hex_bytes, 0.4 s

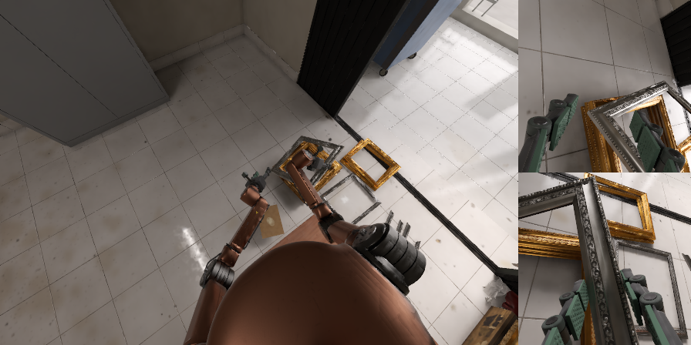R 407 966 429, 69 70 18, 66 -51 -56, 44. L 28 985 388, 25 64 72, 85 -50 15, 70. Camera 1273, 1 93 36, 100 -1 0

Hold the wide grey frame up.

86E76166E9A09915CABFB8008018008008008007E9
